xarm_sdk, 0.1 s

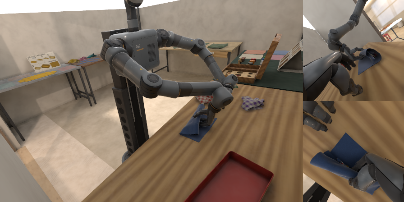R 461 -6 842, -91 -2 -42, 42 1 -91, 2, tips 16 34 123, 24 53 125, 6 51 123, -13 56 120. L 532 172 847, 1 -53 -85, -4 85 -53, 60, tips 17 -8 124, 27 -85 125, 6 -85 125, -16 -85 121. Base. Camera 749 -716 1379, -58 66 -47, 78 61 -11
right.set_servo_cartesian([461.3, -6.5, 842.3, -114.6, -0.3, 91.2])
right.set_gripper_position(14)
right.move_thumb(15.5, 33.7, 122.6)
right.move_index(24.0, 53.1, 124.7)
right.move_middle(5.6, 50.5, 123.5)
right.move_ring(-13.4, 56.3, 120.2)
left.set_servo_cartesian([532.2, 172.5, 846.8, -147.8, -0.6, -177.6])
left.set_gripper_position(532)
left.move_thumb(16.7, -8.5, 123.8)
left.move_index(27.0, -84.9, 124.9)
left.move_middle(5.6, -85.2, 124.5)
left.move_ring(-16.0, -84.7, 120.8)
base.move(0.0, 0.0, 0.0)

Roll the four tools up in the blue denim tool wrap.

right.set_servo_cartesian([463.4, -5.5, 841.8, -120.8, -0.4, 90.8])
right.set_gripper_position(3)
right.move_thumb(18.4, 45.9, 119.9)
right.move_index(23.2, 43.0, 121.3)
right.move_middle(5.6, 48.4, 122.8)
right.move_ring(-13.6, 55.6, 120.1)
left.set_servo_cartesian([532.1, 172.5, 846.8, -147.8, -0.6, -177.5])
left.set_gripper_position(535)
left.move_thumb(16.3, -8.7, 123.7)
left.move_index(27.1, -85.1, 124.9)
left.move_middle(5.6, -84.6, 124.5)
left.move_ring(-15.9, -84.9, 120.8)
